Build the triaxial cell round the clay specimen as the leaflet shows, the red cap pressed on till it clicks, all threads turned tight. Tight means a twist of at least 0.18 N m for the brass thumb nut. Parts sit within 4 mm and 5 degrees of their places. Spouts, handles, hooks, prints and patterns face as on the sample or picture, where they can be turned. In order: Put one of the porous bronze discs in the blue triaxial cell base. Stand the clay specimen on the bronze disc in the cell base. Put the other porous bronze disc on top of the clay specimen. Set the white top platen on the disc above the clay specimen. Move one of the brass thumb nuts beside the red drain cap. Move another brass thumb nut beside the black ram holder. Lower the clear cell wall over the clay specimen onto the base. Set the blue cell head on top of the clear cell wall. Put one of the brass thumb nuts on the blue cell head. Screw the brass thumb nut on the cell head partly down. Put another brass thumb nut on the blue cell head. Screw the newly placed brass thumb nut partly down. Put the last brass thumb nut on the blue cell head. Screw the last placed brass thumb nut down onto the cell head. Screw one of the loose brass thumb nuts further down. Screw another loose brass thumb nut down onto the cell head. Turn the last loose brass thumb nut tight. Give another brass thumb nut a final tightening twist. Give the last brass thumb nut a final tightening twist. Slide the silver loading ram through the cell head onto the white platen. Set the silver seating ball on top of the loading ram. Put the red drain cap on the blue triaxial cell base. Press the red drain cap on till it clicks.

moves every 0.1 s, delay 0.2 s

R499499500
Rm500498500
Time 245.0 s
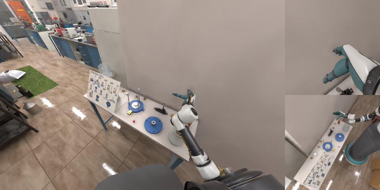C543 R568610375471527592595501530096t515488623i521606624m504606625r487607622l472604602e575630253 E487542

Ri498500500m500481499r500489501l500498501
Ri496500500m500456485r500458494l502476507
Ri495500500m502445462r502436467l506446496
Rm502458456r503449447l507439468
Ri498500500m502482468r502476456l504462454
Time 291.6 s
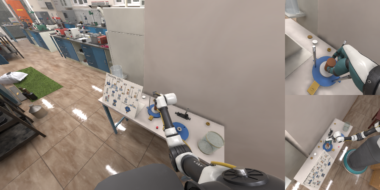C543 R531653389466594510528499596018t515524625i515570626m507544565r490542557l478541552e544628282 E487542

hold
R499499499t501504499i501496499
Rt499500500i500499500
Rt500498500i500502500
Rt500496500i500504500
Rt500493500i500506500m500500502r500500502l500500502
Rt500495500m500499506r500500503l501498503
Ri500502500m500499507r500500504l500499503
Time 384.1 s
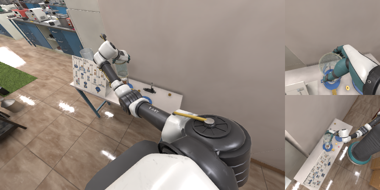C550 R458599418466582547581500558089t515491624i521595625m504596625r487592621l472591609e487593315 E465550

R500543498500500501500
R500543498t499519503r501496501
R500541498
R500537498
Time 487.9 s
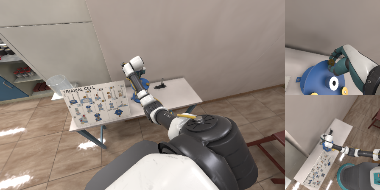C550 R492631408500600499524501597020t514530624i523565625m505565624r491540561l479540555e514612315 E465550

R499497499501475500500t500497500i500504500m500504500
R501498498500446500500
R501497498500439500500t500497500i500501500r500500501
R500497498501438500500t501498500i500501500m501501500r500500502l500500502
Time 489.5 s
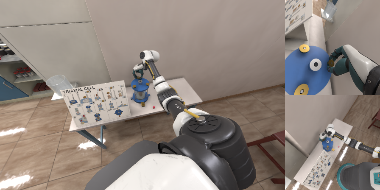C550 R491631408500600501405500533023t516526625i524564625m506565625r490541566l478540559e534601327 E465550

R500498499500545499500r500500497
R500498498500557500500t500509498m500497499l501500498
R499498498500561500500r500500497l500500498
R499498498500562500500t499507498l500500498
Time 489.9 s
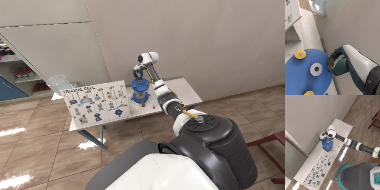C550 R491631408501600500419501559021t516528624i524564625m506564625r490541562l479540556e534606323 E465550

R499498499500562500500i500497499m500497499r500501497l500500498
R500498498500562499500t500506499l500501498
R500498498500562499500t501504499i500499499m500498499l500501499
R499498498500562499500t500501500i499500500m500499500r500499501l500500501
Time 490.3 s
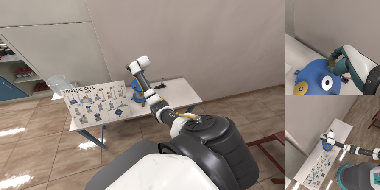C550 R491631408500600499486501599022t515528624i524564625m507565625r490541559l479540554e522613315 E465550

R499498498500557499500t500499500i499501500m500501500
R500498498500538499500t500497500i500503500m500503500
R501499498499511499500t500496500i500504500m500504500
R502499498499478499500
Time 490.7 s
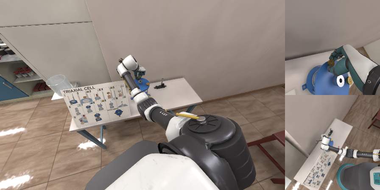C550 R492631408499600500562500579024t515527624i523565625m507566626r490540559l478540554e506606316 E465550

R501499498499454500500i500503500r500500502l500500502
R501499498500441500500r500501503l501499503
R500498498500438500500r500500504
R500498498500437500500r500500504l501499503
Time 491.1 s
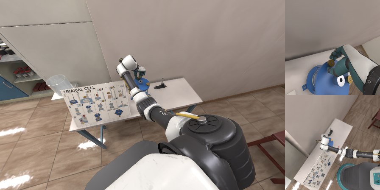C550 R492631408500600499550501587031t515523624i523569625m507570626r490540560l478540554e509608315 E465550

R499498499500438500500r500500502l500500502
R499498499500438501500r500500502
R499498498500439501500t500505500i500496500m500495500l500500501
R500498498500440501500l500500501
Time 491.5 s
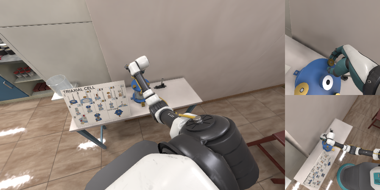C550 R492631408502600499471501596032t515523624i524570625m507570626r490540564l479539558e525613316 E465550

R499497498500446501500t500505500i500496500
R499497499500480502500t501503499i500499500m500498499
R499497498499520501500t501510497i499496499m499495498r500500498l500501498
R500498497500549500500t502518494i499492497m499492496r500500497l501500497
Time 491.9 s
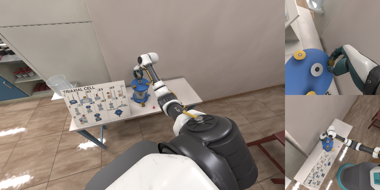C550 R492632408502600501412501548024t515527624i524567625m507566626r490540565l479539559e534605324 E465550

R499497497500559500500t502520493i499491497m499491496l501501497
R499497498500562501500t503519494i499490497r500500497l501501498
R498497499500563500500t504520493i499489497m500491496r500500497l500500498
R499497499501563500500l500500498
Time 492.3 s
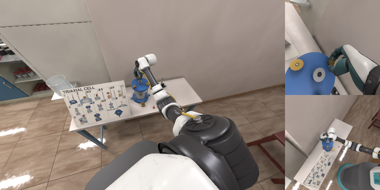C550 R492632407501600500441501581019t514531623i524566625m506564624r490540563l479539557e532611319 E465550

R498496499501563499500t503519494m500491497r500500498
R499496499500563499500t502509498i499496499m500496499r500501500
R499496500500562499500t500499500i500501500m500501500r500500501l500500501
R499496500501530499500t501497500i500503500m500502500
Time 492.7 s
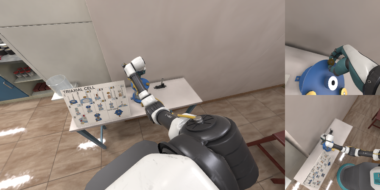C550 R492632408500600499518501598019t514530623i524565625m506563624r491540560l479540554e516613314 E465550

R499497499501486499500t501497500i500504500m499503500
R501497498500451500500
R501497498500439500500i499500500
R501497499500437500500i500499500
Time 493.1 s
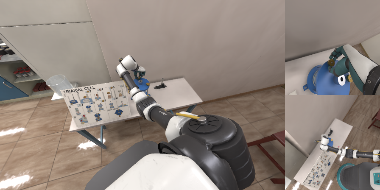C550 R492632408500600499555500583025t513527624i524568625m506566625r491540561l479540555e508608316 E465550

R499499499500437500500
R499499499500437500500t500499500i500501500m501502500r500500502l500500502
R499498499500438501500t501501501i500500501m501499501r499500505l500499504
R500498499500439501500t501503501i500497501m501497501
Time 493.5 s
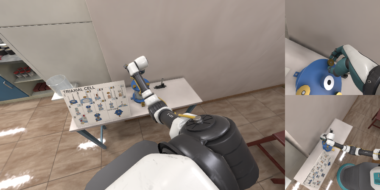C550 R492631408501600499477501597026t514526624i524568625m505567625r491540561l479540555e524613316 E465550

R500497499500440501500
R499497498500453501500t501505499i500497499m500498499
R499497498499473501500t500502500i500498500m500499500
hold
